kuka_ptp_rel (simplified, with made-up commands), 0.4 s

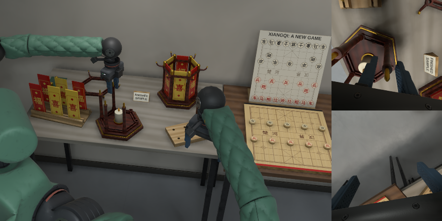R joints 151 79 -121 127 -64 106 -131, 499 -434 300, 0 0 -100, 0 100 0, 110. L joints 103 41 -94 103 100 -92 -28, 770 142 158, 0 0 -100, 100 0 0, 34. Torso joints 461. Base. Camera -432 -790 1256, 68 37 -63, 51 -86 4

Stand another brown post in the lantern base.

R: PTP_REL {A1 -0.02, A2 0.07, A3 -0.03, A4 0.03, A5 -0.06, A6 -0.01, A7 -0.03}
L: PTP_REL {A1 3.71, A2 -1.69, A3 1.43, A4 -2.59, A5 3.59, A6 -3.32, A7 -0.37}
